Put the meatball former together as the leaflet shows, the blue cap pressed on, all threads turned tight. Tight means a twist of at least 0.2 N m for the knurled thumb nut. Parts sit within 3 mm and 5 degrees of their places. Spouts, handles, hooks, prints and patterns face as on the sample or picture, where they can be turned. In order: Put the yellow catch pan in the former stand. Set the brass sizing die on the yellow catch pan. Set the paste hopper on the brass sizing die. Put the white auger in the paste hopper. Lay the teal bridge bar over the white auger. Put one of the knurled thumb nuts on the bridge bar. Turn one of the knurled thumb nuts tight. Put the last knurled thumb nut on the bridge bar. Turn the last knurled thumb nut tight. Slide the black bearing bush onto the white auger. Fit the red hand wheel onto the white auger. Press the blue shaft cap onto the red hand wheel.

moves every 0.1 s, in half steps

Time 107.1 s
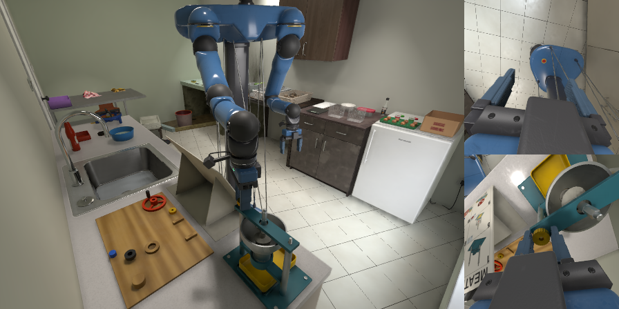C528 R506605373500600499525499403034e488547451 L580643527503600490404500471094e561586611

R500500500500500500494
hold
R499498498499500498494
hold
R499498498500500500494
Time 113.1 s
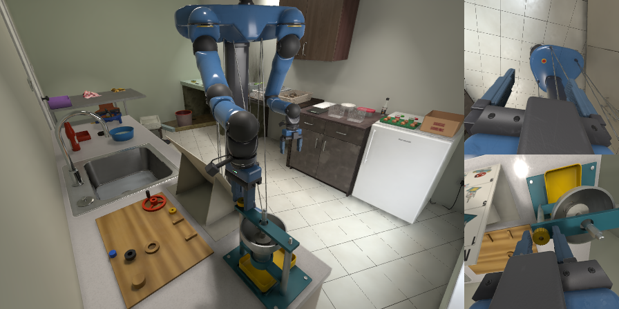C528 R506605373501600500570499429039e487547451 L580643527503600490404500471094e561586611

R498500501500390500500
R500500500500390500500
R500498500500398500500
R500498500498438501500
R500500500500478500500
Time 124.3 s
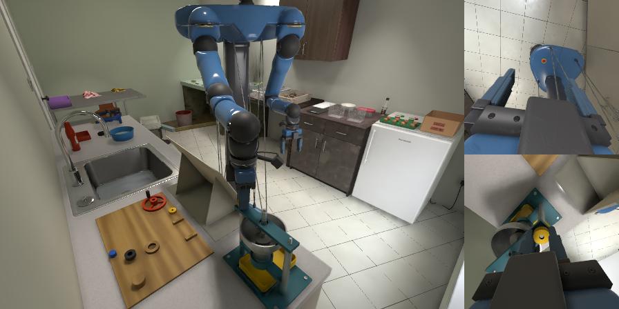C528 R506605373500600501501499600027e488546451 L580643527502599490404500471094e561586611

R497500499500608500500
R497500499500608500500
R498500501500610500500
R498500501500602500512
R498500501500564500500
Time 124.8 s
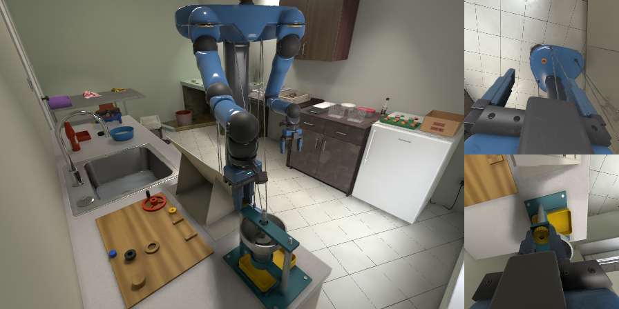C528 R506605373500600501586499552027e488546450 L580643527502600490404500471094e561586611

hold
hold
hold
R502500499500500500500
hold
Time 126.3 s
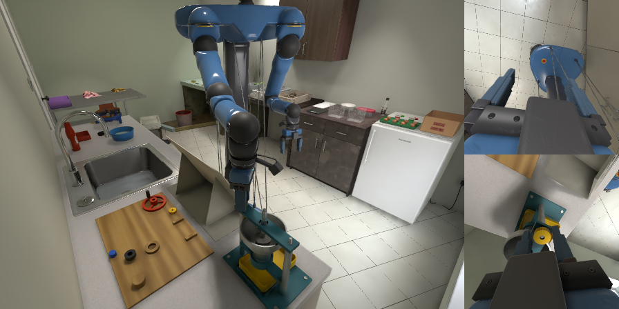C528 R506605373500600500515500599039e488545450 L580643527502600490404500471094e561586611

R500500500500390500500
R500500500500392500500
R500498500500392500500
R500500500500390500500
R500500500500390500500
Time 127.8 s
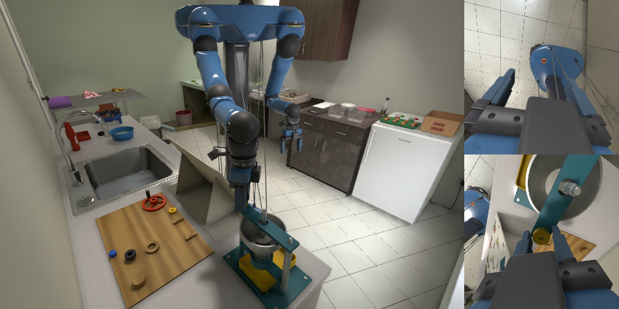C528 R506605373500600499484499401039e488547451 L580643527502600490404500471094e561586611

R500500500500390500500
R501500502500392500500
R501500502500392500500
R500500500500390500500
R500498500500390500500
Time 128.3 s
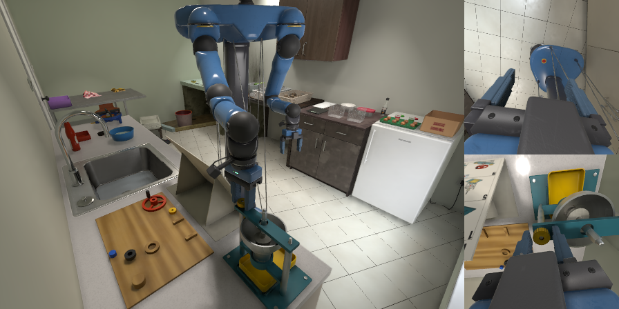C528 R506605373500600500577500436039e487546451 L580643527502599490404500471094e561586611

R500498500500390500500
R500498500500398500500
R500498500500438500500
R500500500500478500500
hold
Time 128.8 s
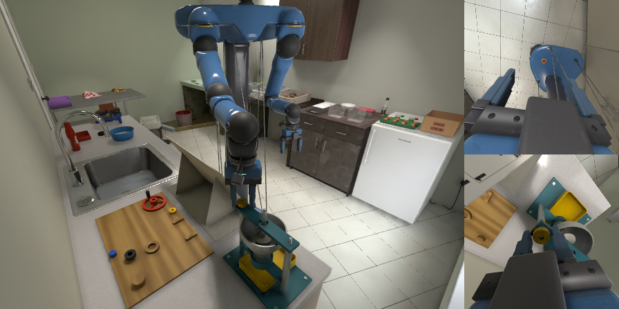C528 R506605373500600500600500501039e488546451 L580643527502600490404500471094e561586611

R500500500500500500494
hold
R500498500500502500494
hold
R499500503500500500494
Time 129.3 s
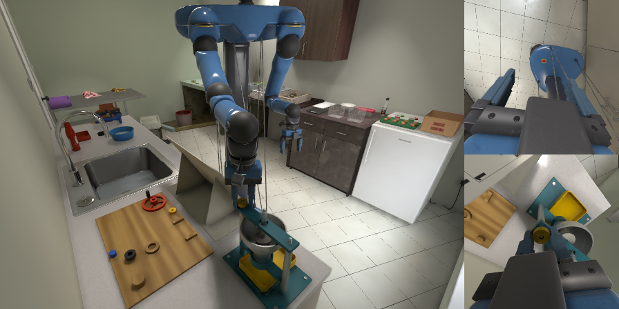C528 R506605373500600500600500501029e488545450 L580643527503600490404500471094e561586611

hold
R501500502500500500494
hold
R501500502500506500494
R501500502500544500500
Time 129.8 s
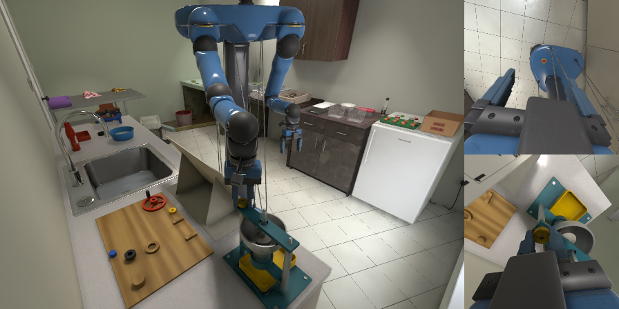C528 R506605373500600500600500495029e488546451 L580643527503600490404500471094e561586611

R501500502500582500500
R501500502500598500500
R501500502500602500500
R501500502500604500500
R503500501500602500500
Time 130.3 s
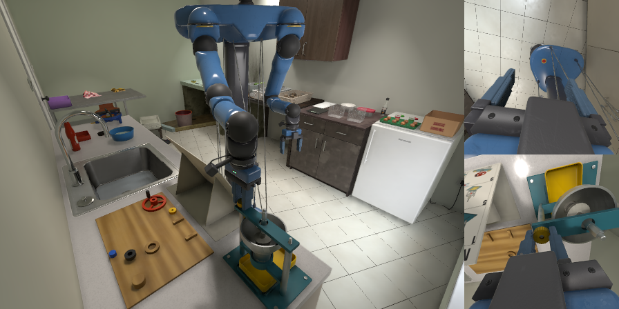C528 R505605373500600500554500416029e487546451 L580643527503599490404500471094e561586611

R503500501500602500500
R502500499500602500500
R502500499500602500500
R502500499500604500500
R502500499500604500500
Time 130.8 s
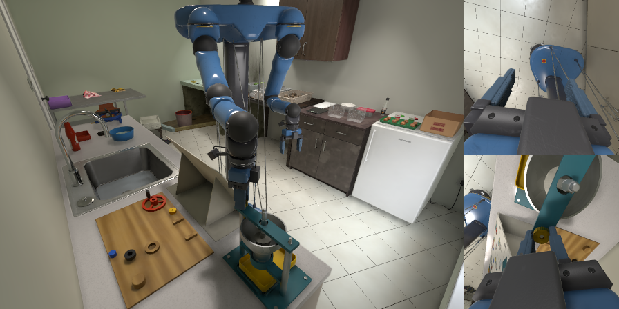C528 R505605373500600500460500408029e487547451 L580642527503599490404500471094e561586611

R504500498500602500500
R503500496500602500500
R503500496500600500500
R501500497500582500500
R501500497500562500500
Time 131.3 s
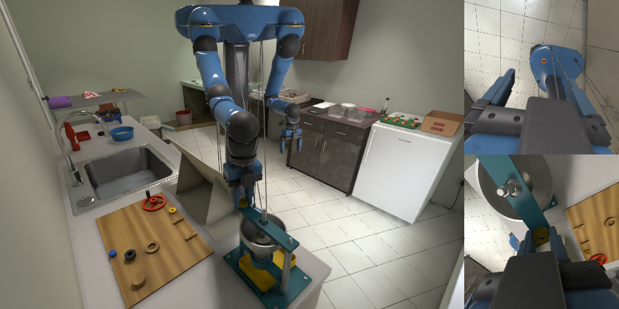C528 R506605373500600500405500470029e488547451 L580642527503599490404500471094e561586611

R501500497500554500500
R501500497500556500500
R501500497500558500500
R501500497500554500500
R500500500498536501500
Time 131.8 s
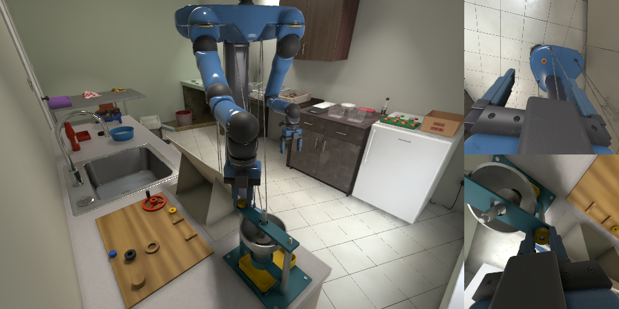C528 R506605373500600500401500516028e488546451 L580643527503600490404500471094e561586611

R500500500
R501500502501504502504
hold
hold
hold
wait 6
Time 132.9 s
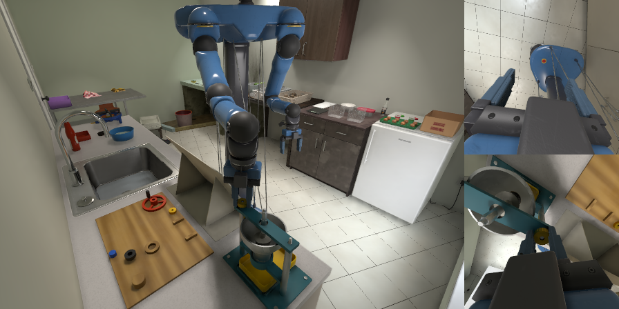C528 R506605373500600500402500519027e488546451 L580643527503599490404500471094e561586611

R501500502500512500500
R501500502500524500500
R501500502500542500500
R501500502500554500500
R501500502500560500500
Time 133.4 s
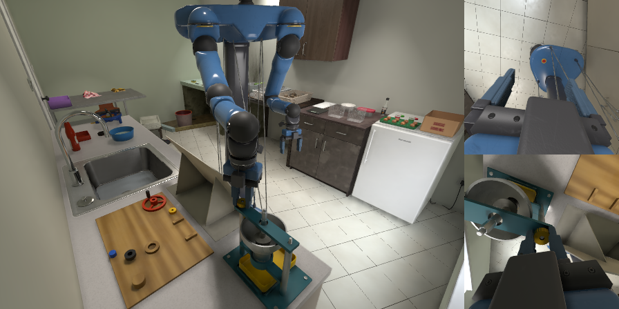C528 R506605373500600500409500541027e488546451 L580643527503599490404500471094e561586611

R500500500500562500500
R500500500500562500500
R502500499500558500500
R500500500500540500504
hold
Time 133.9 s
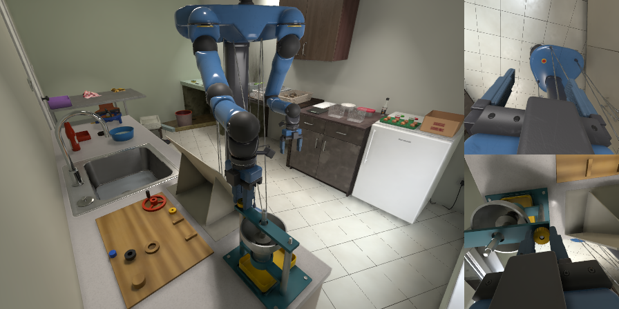C528 R506605373499600500432499574029e488546451 L580643527503599490404500471094e561586611

R500500500500512500500
hold
hold
hold
R500500500500506500513
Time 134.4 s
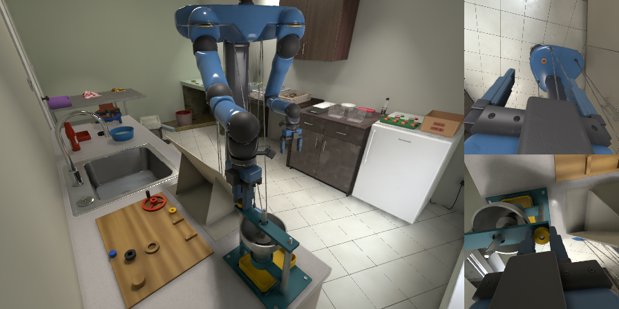C528 R506605373500600500435500576029e488546451 L580643527503599490404500471094e561586611

hold
hold
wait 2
R500500500
hold
hold
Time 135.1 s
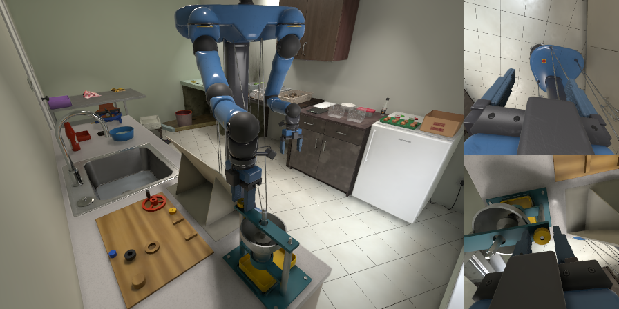C528 R506606373500600500437500578042e488546451 L580643527503599490404500471094e561586611

R500486500
R500476500500502500504
R497478499502504499500
R493486499503508496500
R490490498504516494500
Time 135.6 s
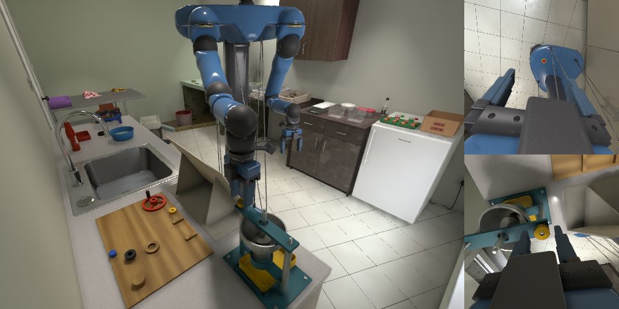C528 R505601373502600501441500581046e487545450 L580643527502599490404500471094e561586611

R486492498507522492500
R480492496508526489500
R478494495506530486500
R476500496506530486500
R474504497505530484500
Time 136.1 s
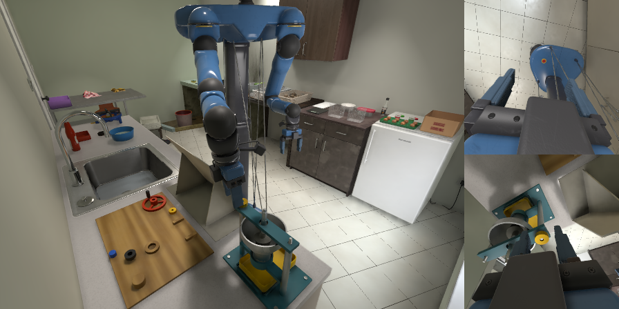C528 R499600372514599506464499593046e481541447 L580643527502600490404500471094e561586611

R474508497505530484500
R472514498505530482500
R468520498505530482500
R466528499502530481500
R466532499502528481500
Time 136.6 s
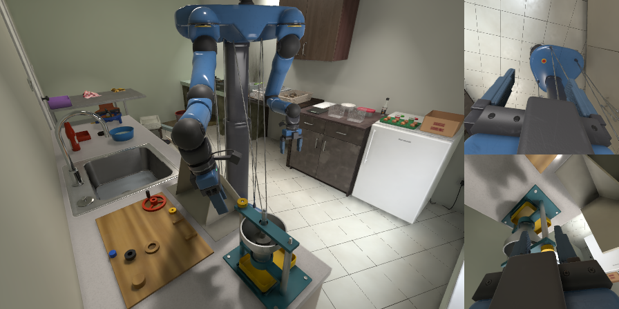C528 R491606371533594503493499600046e471547449 L580643527502600490404500471094e561586611

R463538498501528479500
R462538496499528480500
R462540494499528480500
R462540492497528479500
R462540492495528480500
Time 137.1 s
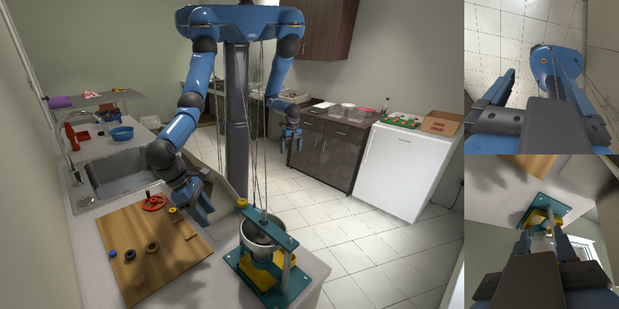C528 R480617369550586491520499598046e461554453 L580643527502599490404500471094e561586611

R462538490495526480500
R463536487495526480500
R466532485494524483500
R472526489494520487500
R480518492496514491500
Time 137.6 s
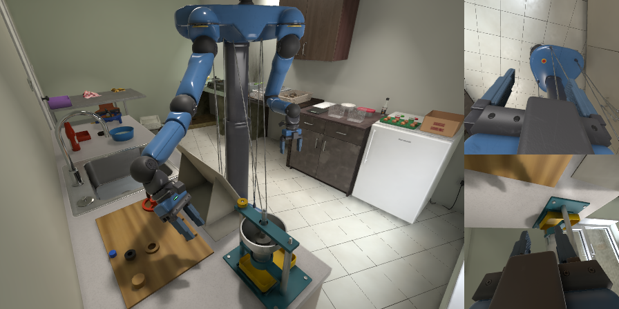C528 R471626366559577475540499592046e453557456 L580643527503599490404500471094e561586611

R487512495496510493500
R494504496
hold
hold
hold
B497499500
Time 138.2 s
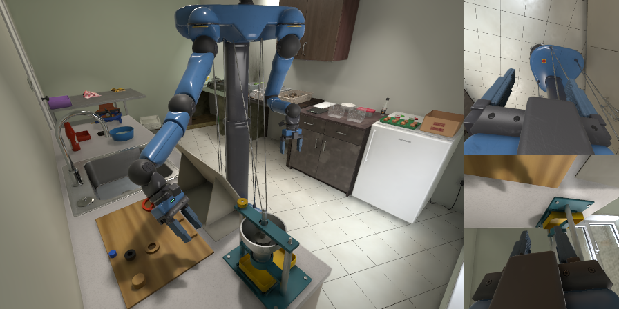C528 R470627366560575472543499590046e451556456 L580643527502600490404500471094e561586611

B490496500
B480492501
B469487501
B460484501
B455481501
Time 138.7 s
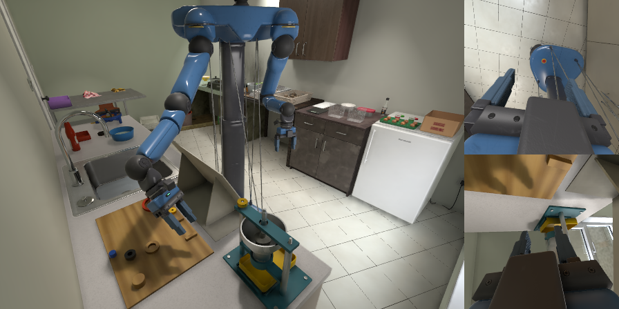C528 R463627375560576473543499590046e443556466 L572643537502600491404499471094e552586621

B452480501
B451480501
B452481501
B456482501
B463484501
